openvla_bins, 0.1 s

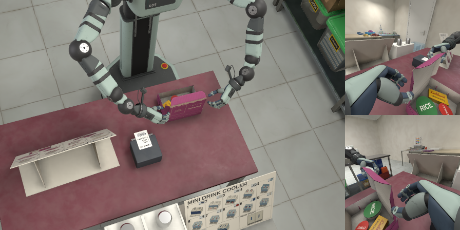R -36 -17 1930, 49 -22 85, 68 70 -21, 24, tips 12 21 105, 18 57 105, 4 58 106, -11 58 102. L 174 -74 1983, -85 17 50, 6 -91 40, 24, tips 13 -21 105, 17 -58 105, 4 -58 105, -10 -57 102. Base. Camera 1876, 11 -43 -90

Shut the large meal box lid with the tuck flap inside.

129 128 128 130 122 114 75 128 128 128 128 128 128 128 128 128 128 128 128 127 128 127 127 135 140 77 128 128 128 128 128 128 128 128 128 128 128 128 128 128 128
